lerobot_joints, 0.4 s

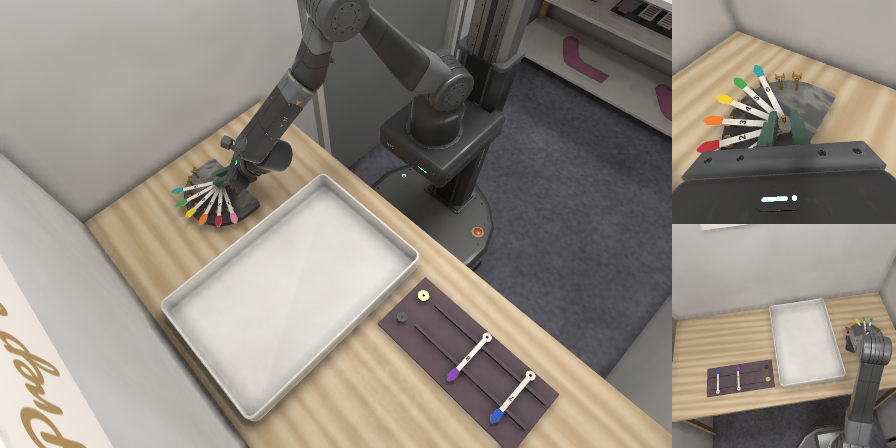R joints 17 49 83 92 -28 110, 634 -282 885, 49 -64 -60, -79 -61 0, 17. Torso joints 441. Base. Camera 834 492 1864, -29 -39 -87, -73 68 -7
{"j1.pos": 17.1, "j2.pos": 48.5, "j3.pos": 82.7, "j4.pos": 92.2, "j5.pos": -27.6, "j6.pos": 110.5, "grip.pos": 16, "t1.pos": 441.0, "forward.pos": 0.0, "left.pos": 0.0, "turn_left.pos": 0.0}

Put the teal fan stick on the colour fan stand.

{"j1.pos": 17.1, "j2.pos": 48.5, "j3.pos": 82.7, "j4.pos": 92.4, "j5.pos": -27.6, "j6.pos": 110.3, "grip.pos": 26, "t1.pos": 441.0, "forward.pos": -0.2, "left.pos": 0.1, "turn_left.pos": 0.0}
